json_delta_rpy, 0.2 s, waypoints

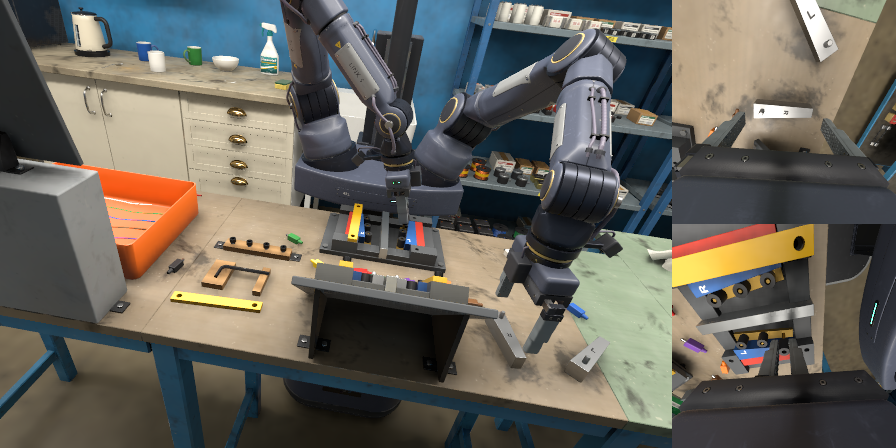R 313 68 60, 3 28 -96, -99 10 0, 14. L 601 244 70, 0 0 -100, 99 12 0, 110. Base. Camera 1085 -26 487, -85 -6 -52, -14 99 10

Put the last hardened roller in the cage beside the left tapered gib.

{"right": {"position": {"x": 0.2, "y": 0.5, "z": -7.7}, "rotation": {"roll": 0.1, "pitch": 0.0, "yaw": -0.3}, "grip": 0.00}, "left": {"position": {"x": 0.1, "y": 0.1, "z": -0.1}}, "base": {"forward": 0.2, "left": 1.0, "turn_left": 0.0}}
